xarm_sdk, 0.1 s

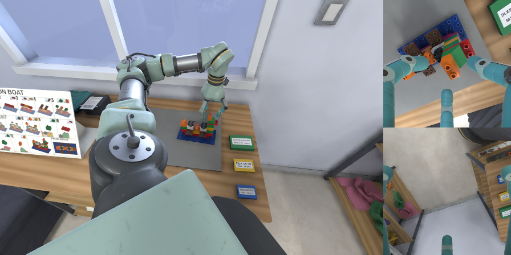R 426 -153 382, 0 0 -100, 0 100 0, 142, tips 0 -82 147, 71 41 147, -71 41 147. L 395 475 168, -6 2 -100, 74 -67 -6, 57, tips 0 38 146, 31 -18 146, -31 -18 146. Base. Head 59 46. Camera 67 71 611, 35 60 -72, 86 -51 0
right.set_servo_cartesian([425.9, -153.1, 382.4, -179.9, -0.1, -180.0])
right.set_gripper_position(850)
right.move_thumb(0.0, -81.8, 146.7)
right.move_index(70.7, 40.8, 146.7)
right.move_middle(-70.7, 40.8, 146.7)
left.set_servo_cartesian([395.5, 474.8, 168.5, -176.6, 1.2, 48.1])
left.set_gripper_position(340)
left.move_thumb(0.0, 37.7, 145.5)
left.move_index(30.9, -18.1, 145.9)
left.move_middle(-30.9, -18.2, 146.0)
base.move(0.0, 0.0, 0.0)
head.move(59.3, 46.0)

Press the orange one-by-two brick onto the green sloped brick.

right.set_servo_cartesian([425.8, -153.1, 382.4, -180.0, -0.2, -180.0])
right.move_index(70.7, 40.8, 146.8)
left.set_servo_cartesian([388.7, 469.4, 210.7, -176.5, 1.2, 48.1])
left.set_gripper_position(327)
left.move_thumb(0.0, 34.8, 144.4)
left.move_index(26.6, -15.5, 143.8)
left.move_middle(-27.0, -15.5, 143.9)
